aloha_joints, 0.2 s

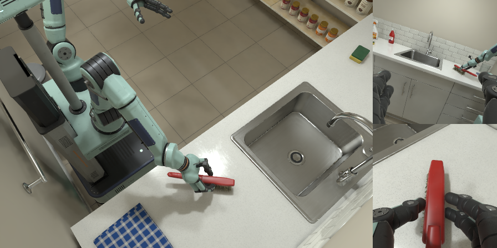R joints 94 -7 13 125 53 27 -6, 230 -732 60, 42 -42 -80, -71 -71 0, 31, tips 0 -27 176, 15 27 178, -15 27 178. L joints 0 16 -5 120 49 85 -49, 510 27 235, 10 -99 -10, -93 -13 35, 152, tips 0 92 177, 15 -91 178, -15 -91 178. Torso joints 438. Camera -72 -977 1253, 29 38 -88, 79 -61 -1
[-0.007, 0.284, -0.089, 2.094, 0.863, 1.480, -0.856, 1.00, 0.000, 0.092, 0.177, 0.015, -0.091, 0.178, -0.015, -0.091, 0.178, 1.645, -0.128, 0.220, 2.178, 0.919, 0.465, -0.100, 0.20, 0.000, -0.027, 0.176, 0.015, 0.027, 0.178, -0.015, 0.027, 0.178, 0.438]

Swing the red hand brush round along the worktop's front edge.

[-0.007, 0.284, -0.090, 2.094, 0.862, 1.481, -0.857, 1.00, 0.000, 0.092, 0.177, 0.015, -0.091, 0.178, -0.015, -0.091, 0.178, 1.651, -0.141, 0.224, 2.171, 0.882, 0.481, -0.067, 0.11, 0.000, -0.016, 0.173, 0.015, 0.019, 0.176, -0.015, 0.018, 0.176, 0.438]
